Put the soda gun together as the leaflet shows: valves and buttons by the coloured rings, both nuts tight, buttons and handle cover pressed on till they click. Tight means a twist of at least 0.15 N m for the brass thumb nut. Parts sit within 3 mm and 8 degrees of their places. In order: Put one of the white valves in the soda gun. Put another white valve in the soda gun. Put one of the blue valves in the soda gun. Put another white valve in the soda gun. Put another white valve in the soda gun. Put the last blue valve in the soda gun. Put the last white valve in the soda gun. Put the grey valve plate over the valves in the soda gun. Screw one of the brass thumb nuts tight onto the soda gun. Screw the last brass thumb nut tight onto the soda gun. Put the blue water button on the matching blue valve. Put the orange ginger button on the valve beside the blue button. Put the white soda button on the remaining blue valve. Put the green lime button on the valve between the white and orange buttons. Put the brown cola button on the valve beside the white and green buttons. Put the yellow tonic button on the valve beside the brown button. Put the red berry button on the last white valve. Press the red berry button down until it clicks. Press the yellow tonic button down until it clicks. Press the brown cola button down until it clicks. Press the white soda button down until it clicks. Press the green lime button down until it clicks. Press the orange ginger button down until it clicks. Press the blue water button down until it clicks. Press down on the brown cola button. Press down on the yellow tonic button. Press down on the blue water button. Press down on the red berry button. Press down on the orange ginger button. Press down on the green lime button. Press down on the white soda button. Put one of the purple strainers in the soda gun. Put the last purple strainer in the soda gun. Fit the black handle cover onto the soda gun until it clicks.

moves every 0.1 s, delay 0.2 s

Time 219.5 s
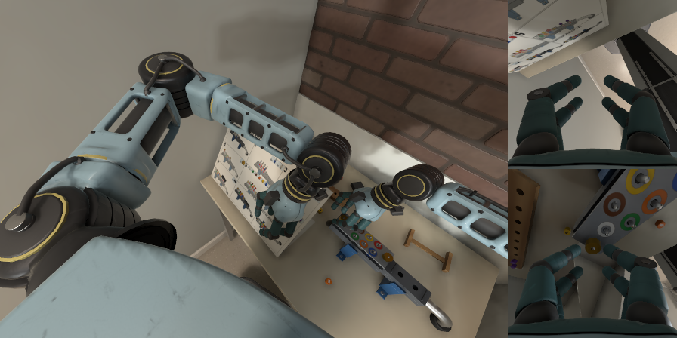C553 R566631304466594506482500402030t518477631i519523631m481523631r481478631e615564231 L508605290467594493523501403030t518523631i519477631m481477631r481523631e462545333

hold
hold
R499499500500501500500t500505500i500495500m500496500r500504500
R499499500500502500500
Rt500505500m500496500r500504500
R499499500500503500500t500504500i500496500m500496500r500504500
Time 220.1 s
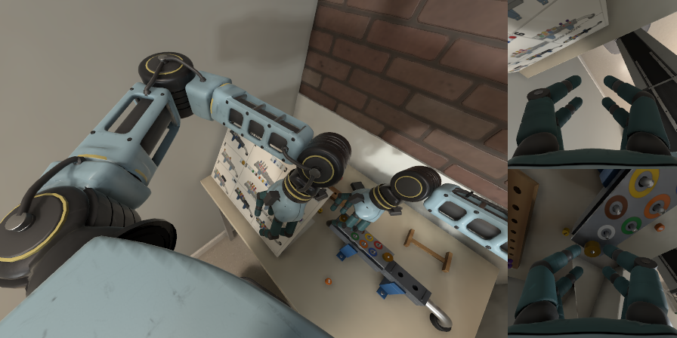C553 R566632304466594506484500401030t518477631i519523631m481523631r481478631e614565232 L508605290467594493523501403030t518523631i519477631m481477631r481523631e462545333

R499500500500504500500i500501500m500496500
R499500500500507500500t500504499i500494499m500496499r500504499
R500500501500516500500t500507497i500488496m500491497r500509497e503496495
R500500502500528500500t500510495i500482493m500487494r500514494
R501499503500543500500m500489495
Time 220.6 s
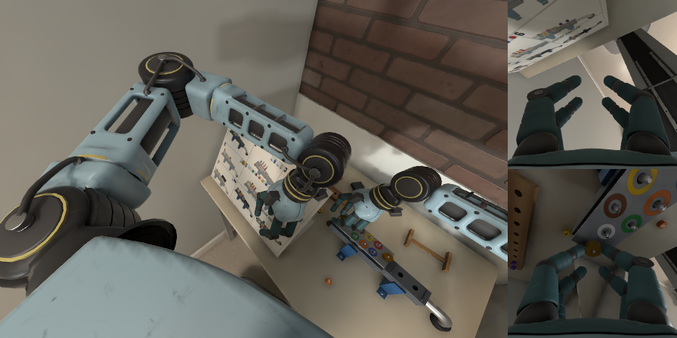C553 R566632304467594507479500402020t518483631i519519631m481517631r481484631e614565231 L508605290467594493523501403030t518523631i519477631m481477631r481523631e461545333

R503499504500554500500t500511497i500483494m500492497r500509497
R504499504501563500500i500483494r500505499
R505499504501567501500t500511497
R505499503501570501500t501509496i500484494m500496499r500503498
R506499502501570501500t501507497i500488496m500500501r500499500
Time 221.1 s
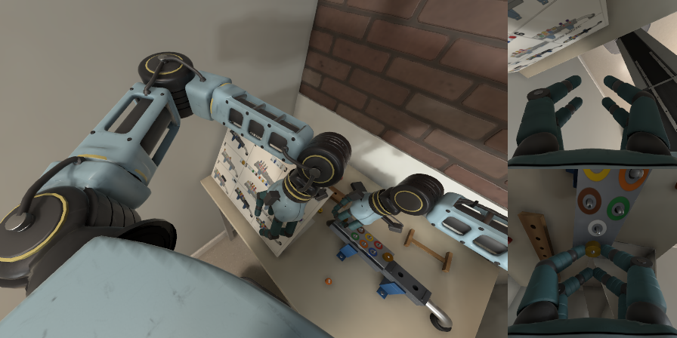C553 R567632306476594523431500427016t518485631i519517631m481507627r481494627e616563227 L508605290467594493523500403030t518523631i519477631m481477631r481523631e462545333

R506499501501568501500t501505498i500491497m500503501r500497501e493507514
R506499500501564501500t500504499i500492498m500504502r500496502
R505499499501556500500
R504499498500545500500t500506498i500491497m500501500r500499500
R502499498500530500500t500505499i500493498m500502501r500498501
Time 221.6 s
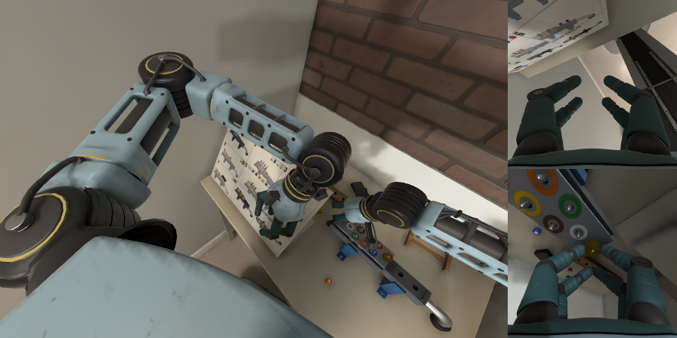C553 R570632307503594534400500509017t519484631i519517631m481509628r481492628e615566229 L508605290467594493523501403030t518523631i519477631m481477631r481523631e462545333

Rt500504499i500494498m500502500
hold
Rr500498500
Ri500495498m500501500
hold
